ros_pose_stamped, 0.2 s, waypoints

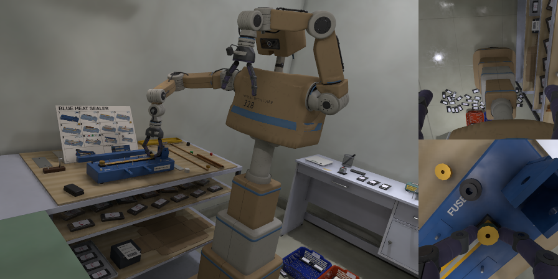R 339 -447 96, 0 0 -100, -66 75 0, 20, tips 0 -19 147, 0 18 147. L 342 59 524, 0 0 -100, 0 -100 0, 126, tips 0 75 146, 0 -74 147. Base. Camera 1171 760 600, -69 -68 -25, -72 68 15
right_pose: {position: {x: 0.3392, y: -0.4469, z: 0.0962}, orientation: {x: -0.351, y: 0.936, z: 0.001, w: 0.001}}
right_gripper: {position: 0.0204}
right_thumb: {thumb_x: 0.0000, thumb_y: -0.0191, thumb_z: 0.1467}
right_index: {index_x: 0.0000, index_y: 0.0179, index_z: 0.1471}
left_pose: {position: {x: 0.3419, y: 0.0591, z: 0.5235}, orientation: {x: -1.000, y: 0.000, z: 0.001, w: 0.001}}
left_gripper: {position: 0.1261}
left_thumb: {thumb_x: 0.0000, thumb_y: 0.0746, thumb_z: 0.1460}
left_index: {index_x: 0.0000, index_y: -0.0740, index_z: 0.1465}
base: {forward: 0.0000, left: 0.0000, turn_left: 0.000}

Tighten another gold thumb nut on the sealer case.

right_pose: {position: {x: 0.3392, y: -0.4464, z: 0.0953}, orientation: {x: -0.206, y: 0.979, z: 0.001, w: 0.001}}
right_gripper: {position: 0.0037}
right_thumb: {thumb_x: 0.0000, thumb_y: -0.0049, thumb_z: 0.1412}
right_index: {index_x: 0.0000, index_y: 0.0020, index_z: 0.1395}
left_pose: {position: {x: 0.3419, y: 0.0591, z: 0.5236}, orientation: {x: -1.000, y: 0.000, z: 0.002, w: 0.001}}
base: {forward: -0.0001, left: 0.0000, turn_left: 0.000}
